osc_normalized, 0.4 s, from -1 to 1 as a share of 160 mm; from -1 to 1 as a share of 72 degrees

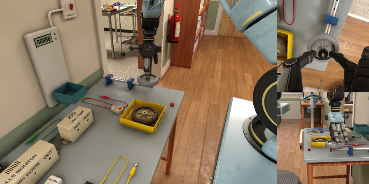R 590 -459 119, -1 0 -100, 32 -95 0, 41, tips 0 -33 176, 30 124 157, 0 31 178, -30 125 157. Camera 194 363 563, 42 -74 -53, -88 -48 -2

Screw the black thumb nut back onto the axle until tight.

[0.002, -0.003, 0.003, 0.000, -0.005, 0.622, 0.46, 0.000, 0.000, 0.000, 0.000, 0.000, 0.000, 0.000, 0.000, 0.000, 0.000, 0.000, 0.000]
